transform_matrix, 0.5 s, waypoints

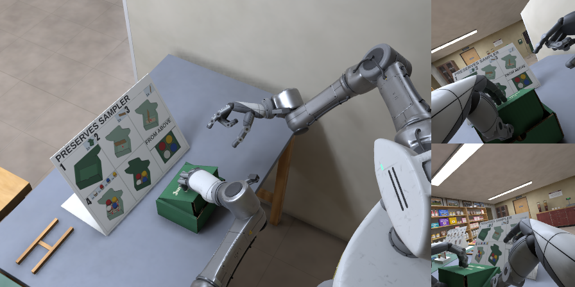R 678 -275 176, 5 87 -49, 88 20 44, 53, tips 11 4 134, 16 99 136, 7 47 80, -11 43 71. L 627 -103 121, 36 -15 -92, -93 -9 -34, 50, tips 13 -18 134, 25 -82 136, 6 -85 136, -11 -83 131. Base. Camera 15 552 1354, 42 -50 -76, -77 -64 0
right matrix: -0.481 0.875 0.048 0.678 0.447 0.198 0.872 -0.275 0.754 0.441 -0.487 0.176; gripper: 0.053; thumb: 0.011 0.004 0.134; index: 0.016 0.099 0.136; middle: 0.007 0.047 0.080; ring: -0.011 0.043 0.071
left matrix: 0.034 -0.934 0.356 0.627 -0.984 -0.093 -0.151 -0.103 0.175 -0.345 -0.922 0.121; gripper: 0.050; thumb: 0.013 -0.018 0.134; index: 0.025 -0.082 0.136; middle: 0.006 -0.085 0.136; ring: -0.011 -0.083 0.131
base: 0.000 0.000 0.000

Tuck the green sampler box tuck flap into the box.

right matrix: -0.482 0.875 0.048 0.680 0.445 0.197 0.873 -0.280 0.755 0.442 -0.485 0.179; index: 0.016 0.098 0.136
left matrix: 0.035 -0.936 0.351 0.623 -0.984 -0.094 -0.152 -0.104 0.175 -0.340 -0.924 0.117; gripper: 0.036; thumb: 0.012 -0.020 0.134; index: 0.025 -0.081 0.135; middle: 0.006 -0.083 0.135; ring: -0.011 -0.082 0.131
